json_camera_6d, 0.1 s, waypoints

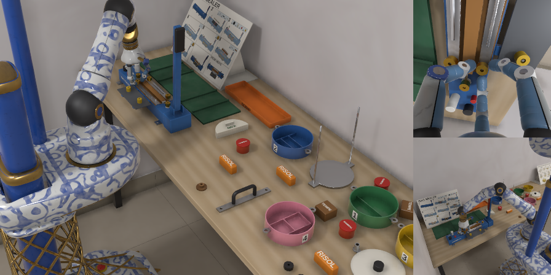R -277 -231 2354, 9 79 60, -98 19 -11, 24, tips 0 -20 147, 17 10 147, -17 10 146. Base. Camera 1245, 0 -82 -58
{"arm": {"position": [-0.277, -0.231, 2.354], "rotation": [0.199, 0.581, -0.789, -0.976, 0.188, -0.108], "gripper": 0.024, "thumb": [0.000, -0.020, 0.147], "index": [0.017, 0.010, 0.147], "middle": [-0.017, 0.010, 0.146]}, "base": [0.000, 0.000, 0.000]}

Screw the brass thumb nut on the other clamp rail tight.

{"arm": {"position": [-0.277, -0.230, 2.355], "rotation": [0.133, 0.591, -0.795, -0.987, 0.150, -0.054], "gripper": 0.014, "thumb": [0.000, -0.014, 0.147], "index": [0.013, 0.007, 0.147], "middle": [-0.013, 0.008, 0.146]}, "base": [0.000, 0.000, 0.000]}
